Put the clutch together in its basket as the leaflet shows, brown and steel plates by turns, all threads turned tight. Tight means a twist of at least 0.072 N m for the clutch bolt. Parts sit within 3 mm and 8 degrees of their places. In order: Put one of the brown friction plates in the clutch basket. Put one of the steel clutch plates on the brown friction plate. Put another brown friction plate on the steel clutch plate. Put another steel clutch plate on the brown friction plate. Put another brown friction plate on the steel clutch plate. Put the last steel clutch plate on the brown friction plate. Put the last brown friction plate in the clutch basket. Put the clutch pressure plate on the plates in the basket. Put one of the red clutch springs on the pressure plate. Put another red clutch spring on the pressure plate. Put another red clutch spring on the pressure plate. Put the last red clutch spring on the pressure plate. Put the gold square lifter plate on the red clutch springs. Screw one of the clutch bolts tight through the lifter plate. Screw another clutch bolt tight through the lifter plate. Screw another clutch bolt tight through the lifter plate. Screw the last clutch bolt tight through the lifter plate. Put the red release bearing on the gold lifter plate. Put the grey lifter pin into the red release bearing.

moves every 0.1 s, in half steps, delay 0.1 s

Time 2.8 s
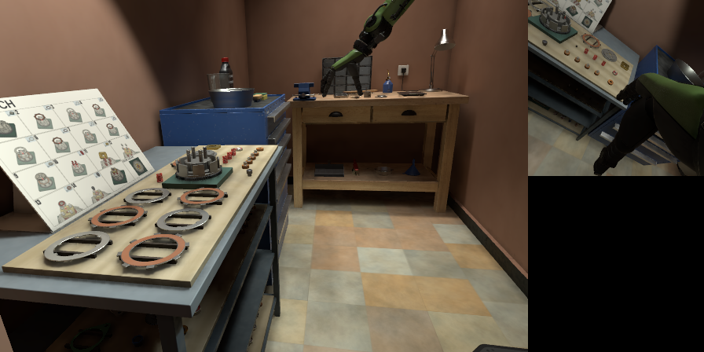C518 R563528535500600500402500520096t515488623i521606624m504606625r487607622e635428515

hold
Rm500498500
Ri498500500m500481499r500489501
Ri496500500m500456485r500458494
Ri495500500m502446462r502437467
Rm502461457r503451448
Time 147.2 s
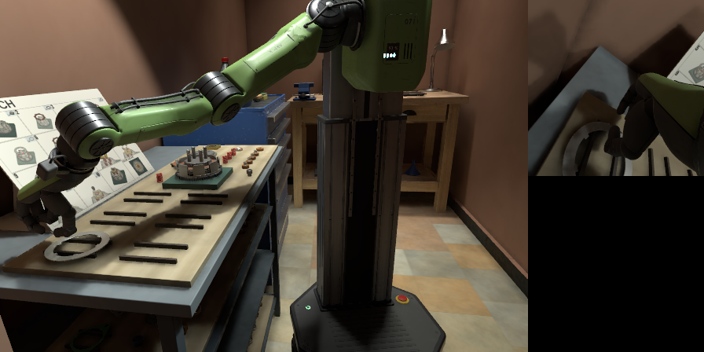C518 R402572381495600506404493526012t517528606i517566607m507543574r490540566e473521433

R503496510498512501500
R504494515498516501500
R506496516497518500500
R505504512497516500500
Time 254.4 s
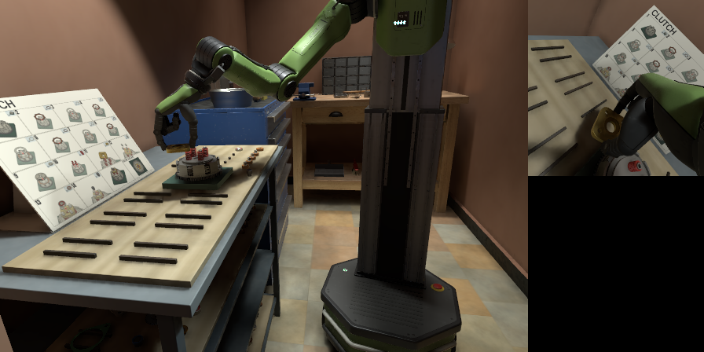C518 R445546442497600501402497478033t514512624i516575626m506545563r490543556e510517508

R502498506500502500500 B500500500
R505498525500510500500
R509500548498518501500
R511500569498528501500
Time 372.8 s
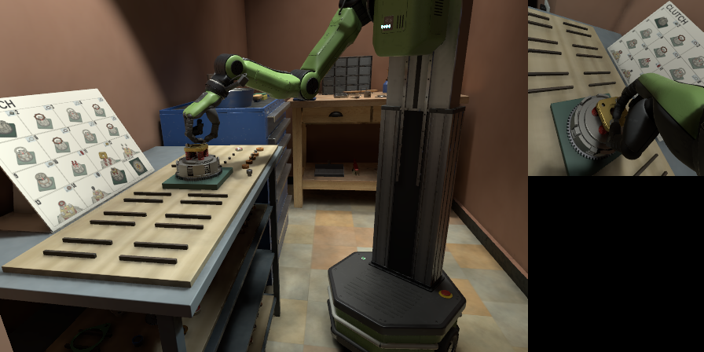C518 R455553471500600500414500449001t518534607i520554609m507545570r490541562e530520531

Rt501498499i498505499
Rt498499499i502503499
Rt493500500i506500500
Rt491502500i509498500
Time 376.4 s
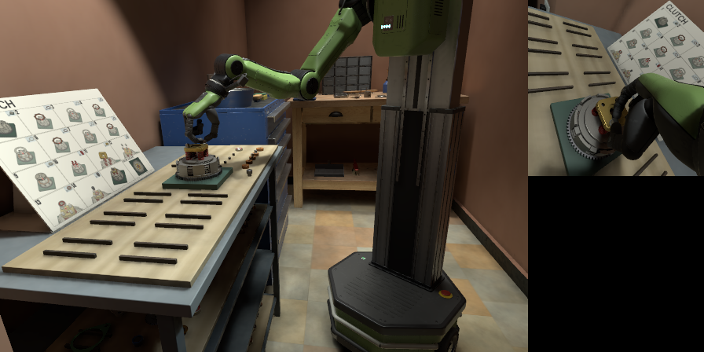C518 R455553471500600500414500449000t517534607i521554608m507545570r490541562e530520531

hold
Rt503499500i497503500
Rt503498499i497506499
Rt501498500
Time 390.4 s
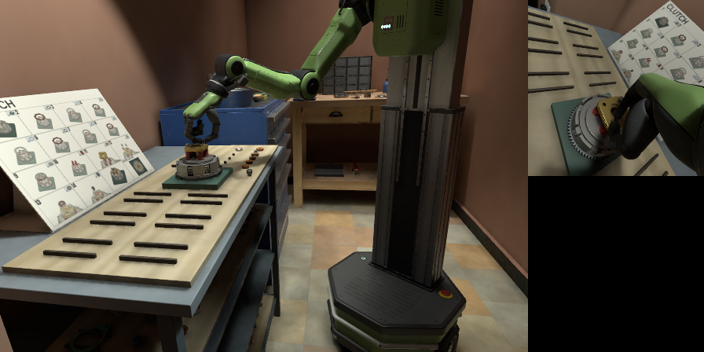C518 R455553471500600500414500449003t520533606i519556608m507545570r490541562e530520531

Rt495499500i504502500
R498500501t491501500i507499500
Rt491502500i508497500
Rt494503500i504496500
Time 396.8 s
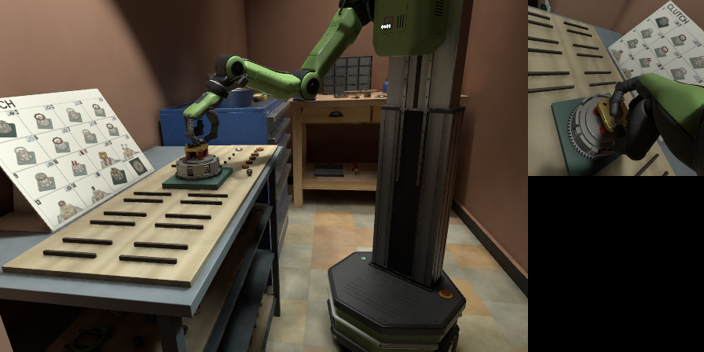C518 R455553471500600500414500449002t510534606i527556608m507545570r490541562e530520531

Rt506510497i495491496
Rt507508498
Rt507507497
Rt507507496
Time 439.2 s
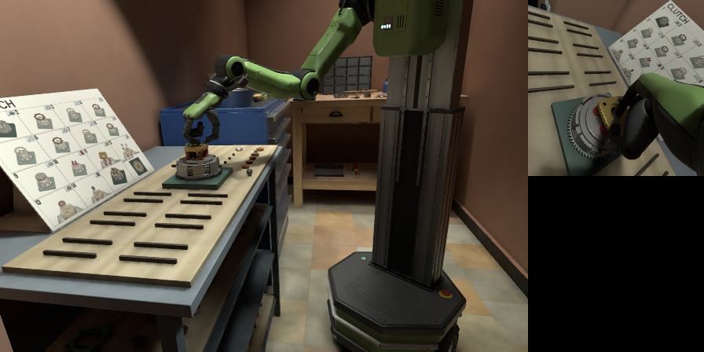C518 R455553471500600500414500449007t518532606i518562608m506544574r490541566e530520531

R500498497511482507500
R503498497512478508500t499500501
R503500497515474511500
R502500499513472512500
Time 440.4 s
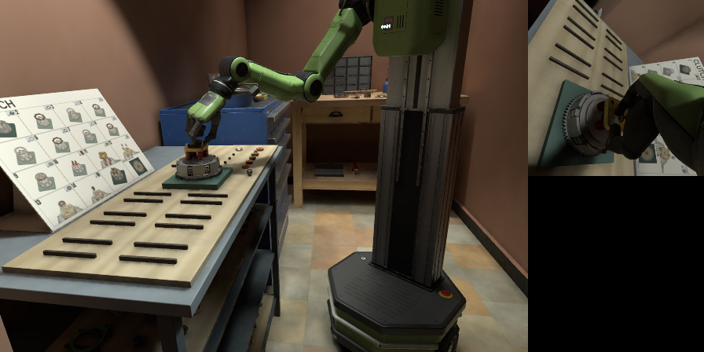C518 R454553471475595517444500417007t517531607i518563608m506544574r490541566e532522530

hold
Rt500505500i500495500
hold
Rt501501500i501495500
Rt501498499i501494500
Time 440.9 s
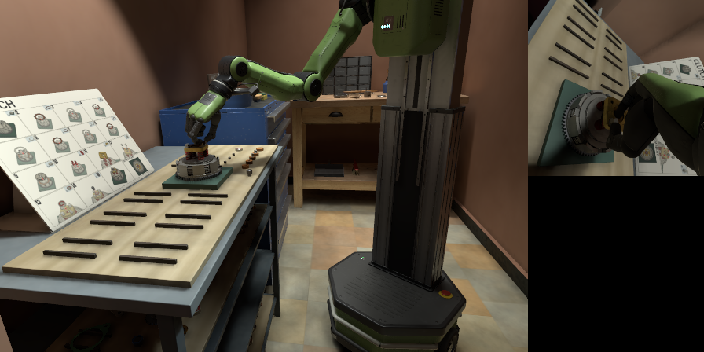C518 R454553471475595517444500417002t517534607i518558608m506544574r490541566e532522530

hold
Rt500502498i500498498
Rt501513494i502489492m500500498r500500498
Rt502522487i504482485m500500497r500500497
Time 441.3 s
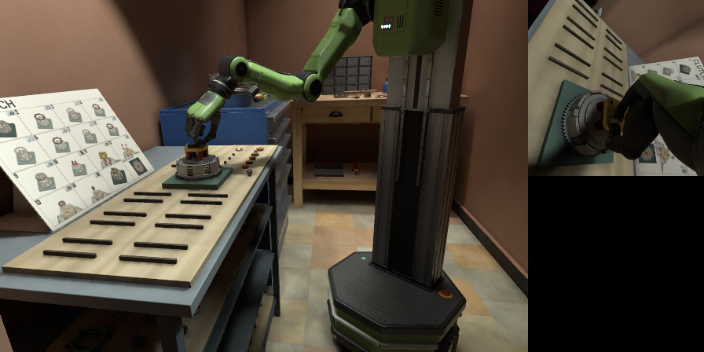C518 R454553471475595517444500417001t518533606i519555608m506544574r490541566e532522530

R502500499t503525483i505478482m500500497r500500497
Rm500500497r500500497
Rt504526482i506476481m500500497r500500497
Ri506476481m500500497r500500497
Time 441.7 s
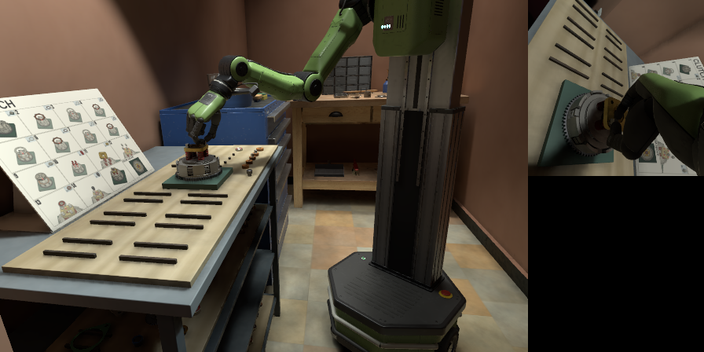C518 R454553471475595517444500417000t517535606i519555608m506544570r490541562e532522530

Ri506476480m500500497r500500497
hold
Rm500500497r500501497
R499502498499502498500
R497502500495512494500m500500497r500501498
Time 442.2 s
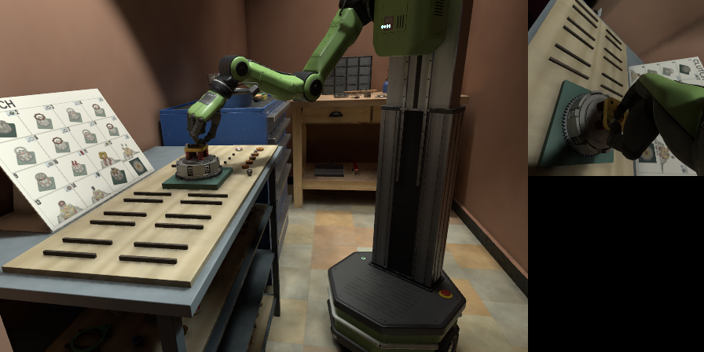C518 R454553471475595517444500417000t517535607i519555608m507544566r490541558e532522530

R497502500491520487500
R496502501489526483500m500501498r500501499
R497502500487528485500
R498502501486530486500
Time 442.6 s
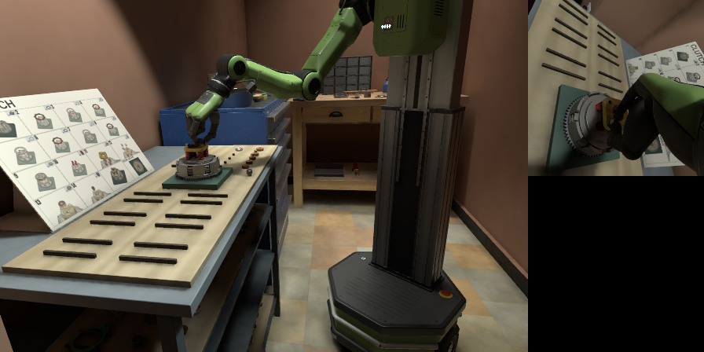C518 R455553471485598514433500426000t517535607i519555608m507544563r490542556e531520530

R498502501484530487500
R498502501484530487500
R498504501484530487500
R498504501482530489500
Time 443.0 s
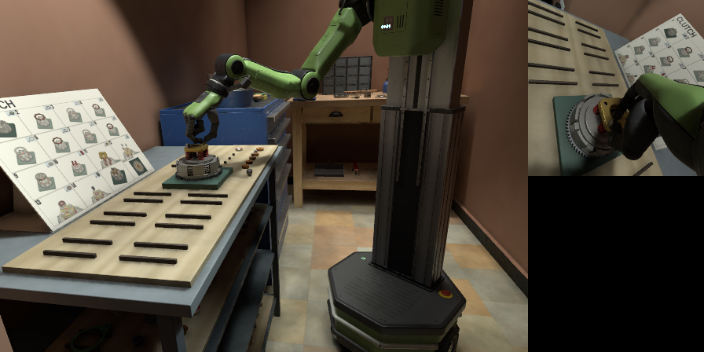C518 R455553471497600504418500442000t516535607i519555608m507545562r490543556e530520530

R498504501482530491500
R498504501482530491500
R500504503479530491500
R500504503479530491500
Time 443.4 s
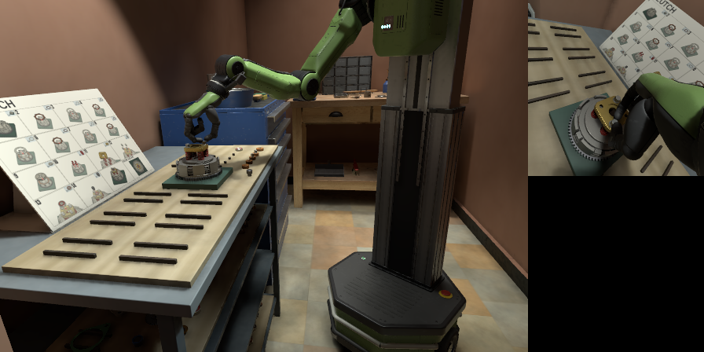C518 R455553471504599491408500462000t515535607i519555608m507545562r490543556e530521532

R498506501479528494500
R500506500481522496500t507526480i506477481
R500504500486516496500
R499504498493508498500
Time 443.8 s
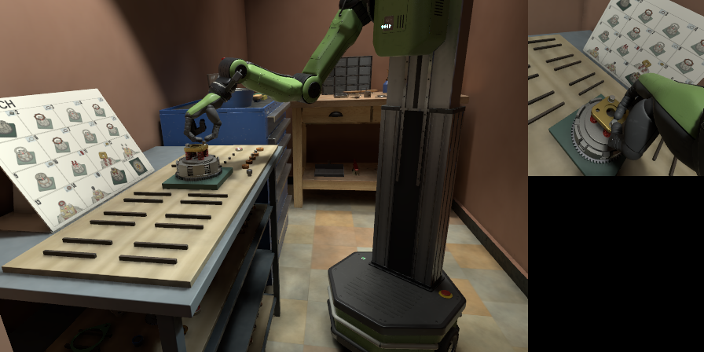C518 R455553471504597475402500481000t515535607i519555608m507545562r490543556e532524535

hold
hold
R499502498
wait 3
Rt505520487i504483488
Rt501506497i501494497
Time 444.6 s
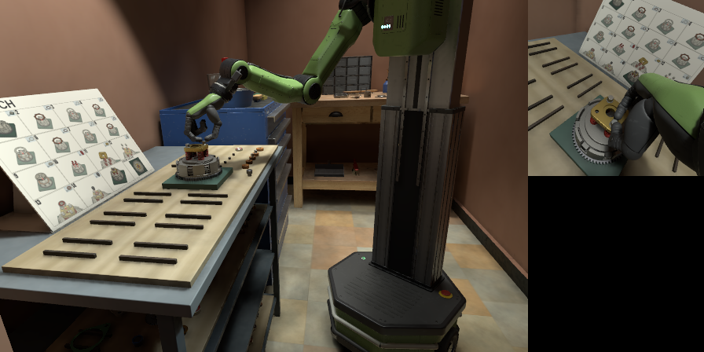C518 R455553471504596472401500484000t516535607i519555608m507545562r490543556e532525535

Rt500499500i500501500
Rt500497500i500502500
Rt500496500i499504500
Rt500495500i499506500m500500501
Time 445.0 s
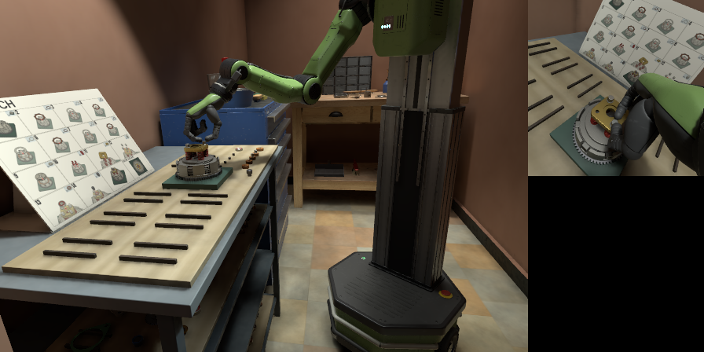C518 R455553471504596472401500484002t515533607i519556608m507545562r490543556e532525535

Rt501493500i499509500m500499505r500498505
Rt501498500m500498507r500499505
Rt502500500m500498507r500499505
Rm500500506r500499505
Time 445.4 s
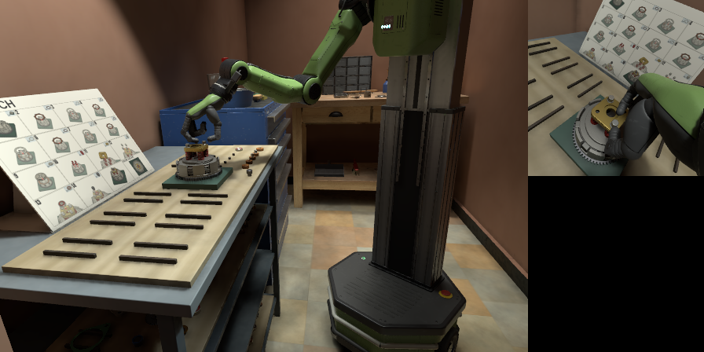C518 R455553471504596472401500484012t516527607i517565608m507543568r490541560e532525535

Ri500500499m500501504r500499505
Rm500501503
R500498500t500501500
R502498499503496500500
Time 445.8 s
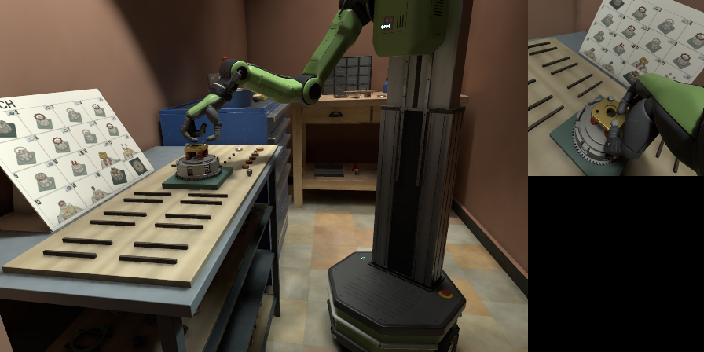C518 R455553471504596472401500484011t517528607i517565608m507543574r490540566e532525535

R500498497506494500500
R500496497508492501500
R500492500510488502500
R502488499514482504500
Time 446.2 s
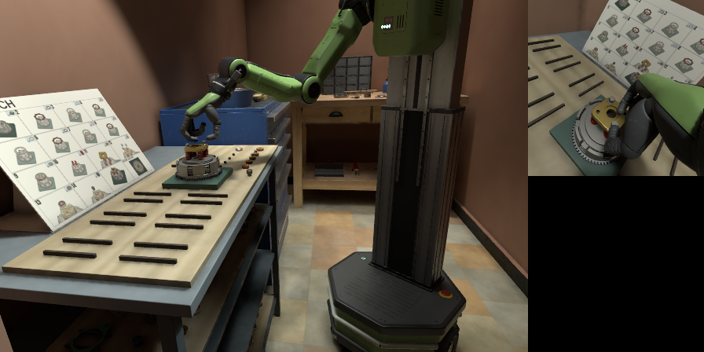C518 R455552471505597476402500479011t518529607i517565607m507544574r490540566e531524534

R500484497515478506500
R500482497518478506500
R500484497518476506500
R500482497516476507500
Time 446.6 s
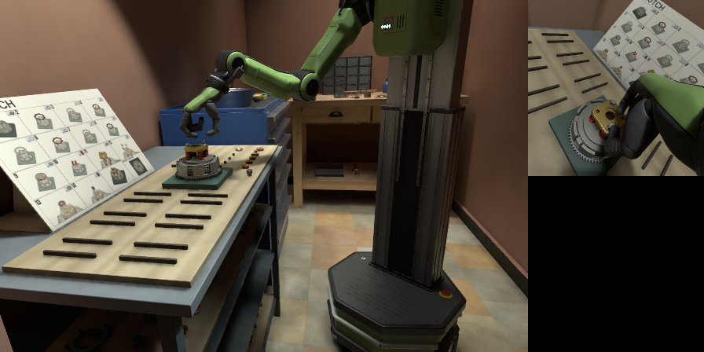C518 R455549471504599489407500464011t517529607i517565607m507544574r490540566e530521532

R502484499514478507500
R500488497511482507500
R499492498508488504500
R500496500
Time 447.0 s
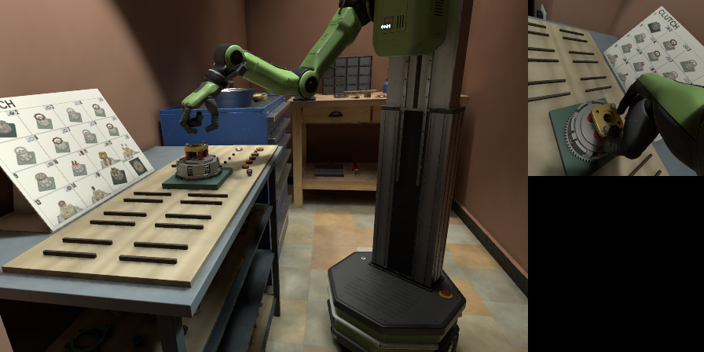C518 R455546471500600499413500450011t518529607i517565607m507544574r490540566e529519530

hold
R500500500500500500500
hold
R504500505
R514500522500504500500
R526502543500508500500
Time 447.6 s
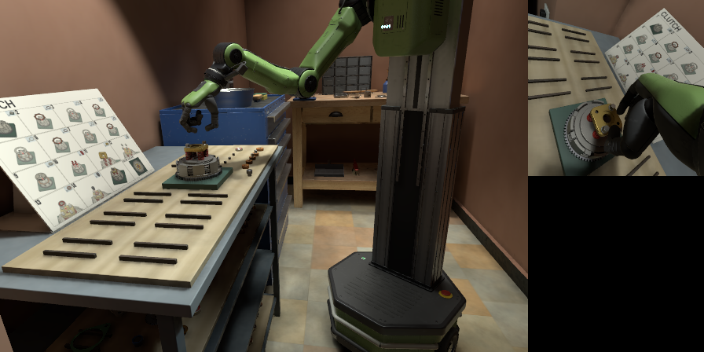C518 R455546471500600500414500449011t518529607i517565607m507544574r490540566e528519530

R539504564500512500500
R549506576500514500500
R551512582500516500500
R550520581502516499500
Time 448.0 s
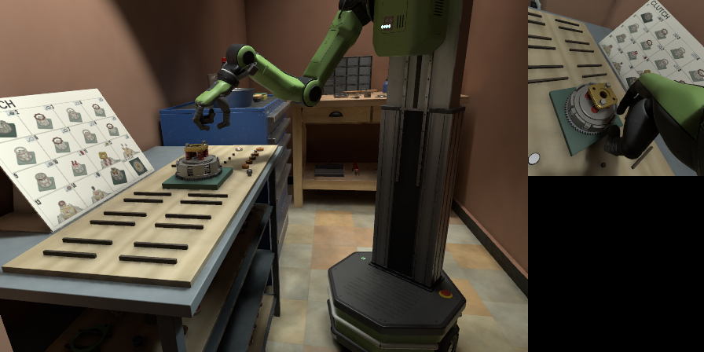C518 R463546484500600500410500456011t518529607i517565607m507544574r490540566e534528540

R549528579502516499500
R549532579502516499500
R548536578500516500500
R546538576500516500500
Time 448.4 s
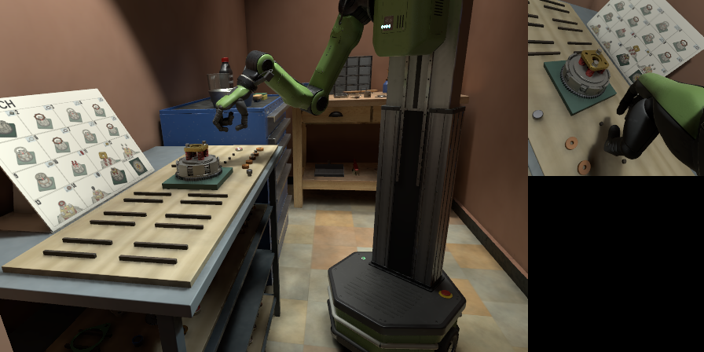C518 R474552501500600500405500467011t518529607i517565607m507544574r490540566e543536557

R545542572502514499500
R540544563502512499500
R525544539
R510538518
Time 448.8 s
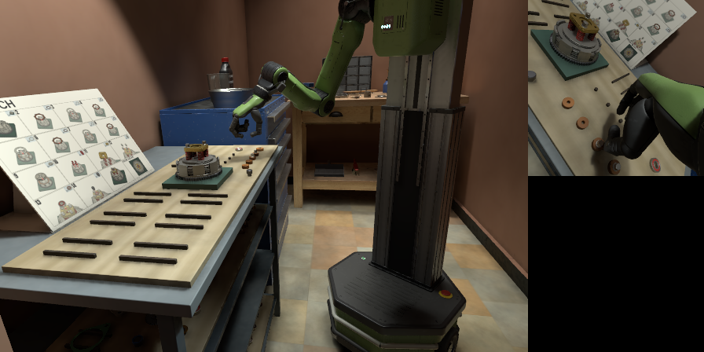C518 R483561517500600500403500477011t518529607i517565607m507544574r490540566e552540575

R504522505
hold
R500500500500500500500
hold
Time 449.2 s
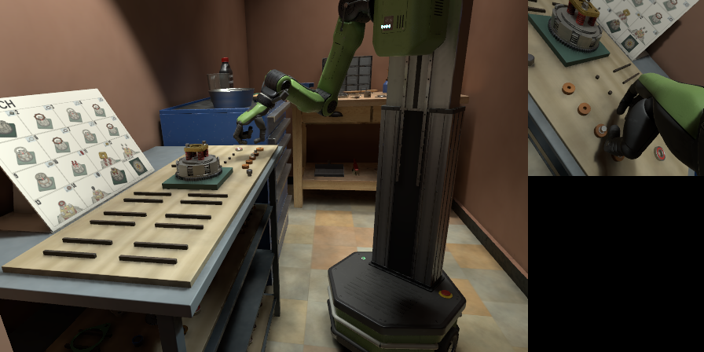C518 R485566519500600500402500478011t517529607i517565607m507544574r490540566e555540578

hold
R500504497500498500500
R500526497500496500500
R500546497500494500500
R502548499500492500500
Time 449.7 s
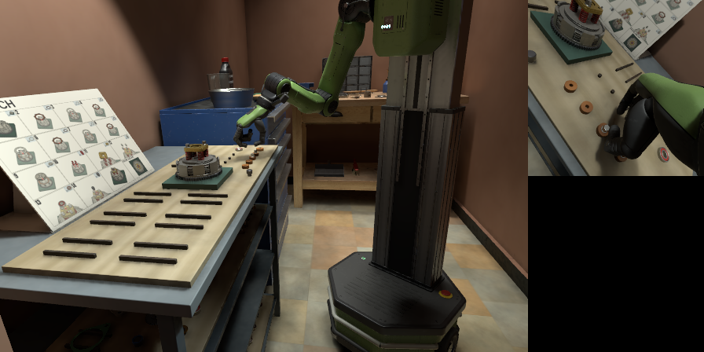C518 R485570519500600500403500476011t517529607i517565607m507544574r490540566e556540578

R502538499500494500500
R500522500
hold
hold
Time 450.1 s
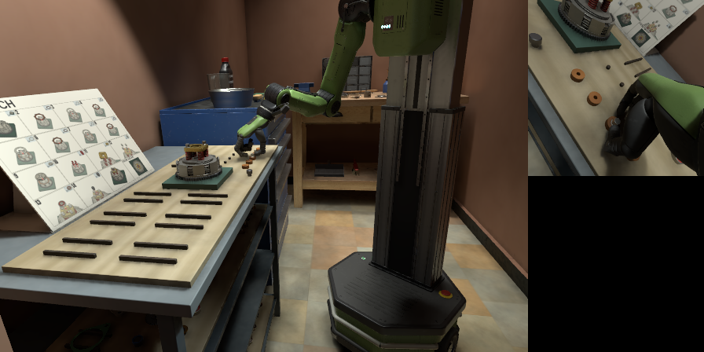C518 R485577519500600500404500473011t517529607i517565607m507544574r490540566e558541579

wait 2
Rt500504499i500496500
hold
Rt500504500i501495500
Ri501495500
Ri501495500
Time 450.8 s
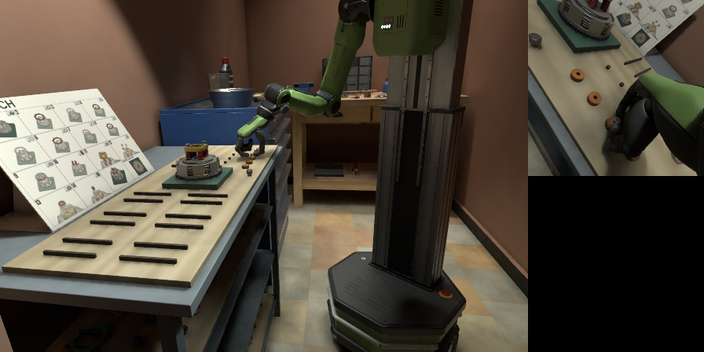C518 R485576519500600500404500473005t518533606i518561608m507544574r490540566e558541579

Rt500497500i500495500
Rt500498500i499500500
Rt500502498i500499499m500500499r500500499
Rt501507497i501496497m500500497r500500497
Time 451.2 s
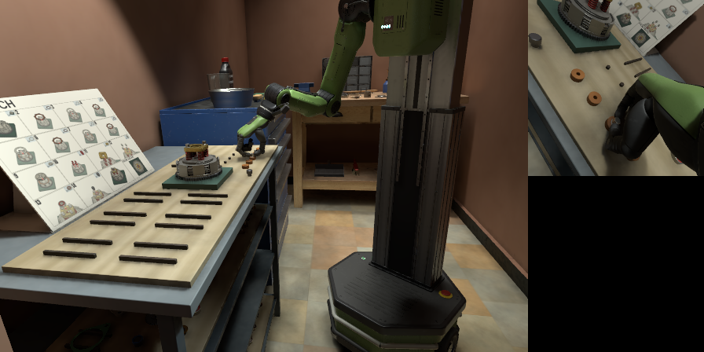C518 R485576519500600500404500473004t517531607i518557608m507544574r490540566e558541579

Rt501507497i501494497
Rm500500497r500500497
Rm500500497r500500497
R499498498m500500497
